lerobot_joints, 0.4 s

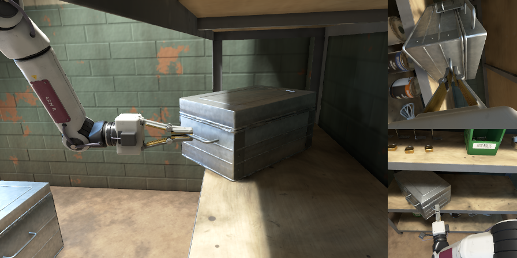R joints -80 112 44 73 -80 66, 384 558 568, 99 16 -5, 4 4 100, 6. Camera 493 -84 789, -13 94 -30, 99 13 -3
{"j1.pos": -80.0, "j2.pos": 112.0, "j3.pos": 44.4, "j4.pos": 73.2, "j5.pos": -79.9, "j6.pos": 65.6, "grip.pos": 4}

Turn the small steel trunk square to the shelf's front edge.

{"j1.pos": -77.5, "j2.pos": 113.8, "j3.pos": 42.2, "j4.pos": 84.3, "j5.pos": -86.6, "j6.pos": 64.9, "grip.pos": 0}
